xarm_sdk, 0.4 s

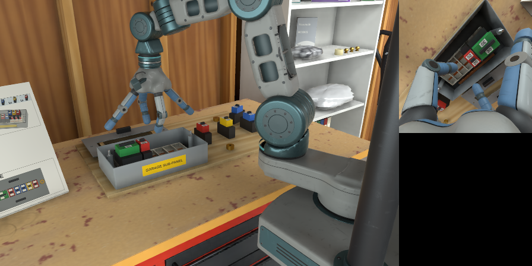R 550 209 135, 1 3 -100, 100 -8 1, 54, tips 0 -37 157, 123 0 139, 0 36 158, -123 0 139. Base. Camera -246 622 476, 75 -54 -39, -59 -81 -1
arm.set_servo_cartesian([550.4, 209.3, 135.3, 179.3, -1.5, 85.3])
arm.set_gripper_position(286)
arm.move_thumb(0.0, -36.7, 157.2)
arm.move_index(122.7, 0.0, 139.4)
arm.move_middle(0.0, 36.3, 157.6)
arm.move_ring(-122.7, 0.0, 139.4)
base.move(0.0, 0.0, 0.0)

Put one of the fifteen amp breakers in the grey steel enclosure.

arm.set_servo_cartesian([554.2, 104.4, 133.0, 179.6, -3.5, 85.4])
arm.set_gripper_position(289)
arm.move_thumb(0.0, -37.2, 156.9)
arm.move_index(123.9, 0.0, 138.3)
arm.move_middle(0.0, 36.6, 157.3)
arm.move_ring(-124.3, 0.0, 138.5)
